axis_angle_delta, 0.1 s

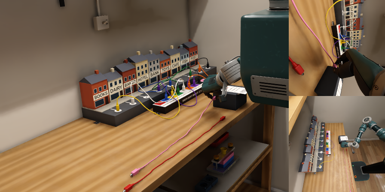R 432 -350 68, 15 -66 -74, 98 19 3, 0, tips 15 38 124, 17 58 127, 6 45 63, -10 42 56, -22 42 51. Base. Camera -221 846 550, 62 -71 -32, -77 -64 -8

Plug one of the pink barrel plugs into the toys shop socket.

position: 1.8 -1.4 3.4; rotation: 0.66 -0.47 -0.58 8.6; gripper: 0.1; thumb: 0.3 1.4 -0.4; index: 0.2 -1.8 -0.6; middle: 0.0 0.0 0.1; ring: 0.0 0.0 0.0; little: 0.0 0.0 -0.1
base: 0.0 0.0 0.0
